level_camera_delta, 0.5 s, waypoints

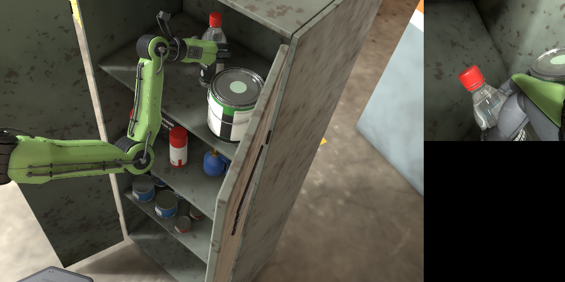R 52 792 987, 30 49 82, 94 -1 -34, 64, tips 15 11 124, 20 90 127, 4 91 125, -13 89 122. Camera 1338, 5 78 62, 100 -6 0

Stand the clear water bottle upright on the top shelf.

R500500499500500500516t500487499i500508499m500510500r500509500
